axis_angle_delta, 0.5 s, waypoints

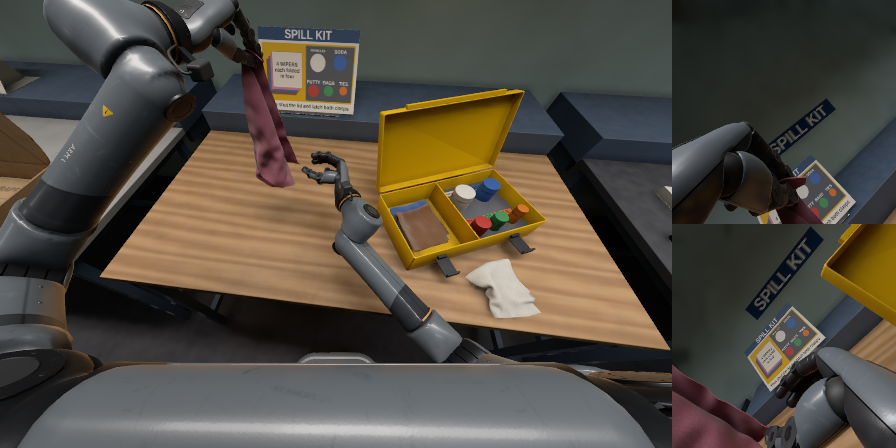R 597 65 254, 46 89 -4, 89 -46 1, 31, tips 16 23 123, 26 71 125, 6 71 125, -13 40 67. L 619 156 494, 61 -27 -74, -67 31 -67, 0, tips 17 -38 125, 24 -53 126, 6 -52 125, -14 -43 56. Base. Head 0 55. Camera 123 0 656, 57 0 -82, 0 -100 0

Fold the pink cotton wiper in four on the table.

right position: 0.1 0.5 0.0; rotation: 0.58 0.74 0.34 1.0; thumb: 0.0 0.0 0.0; index: 0.0 0.0 0.0; middle: 0.0 0.0 0.0; ring: 0.0 0.0 0.0
left position: 0.0 0.0 0.0; thumb: 0.2 -2.3 -0.8; index: -0.1 1.4 -0.5; middle: 0.0 1.1 -0.6; ring: 0.0 0.0 0.0
base: 0.0 0.0 0.0
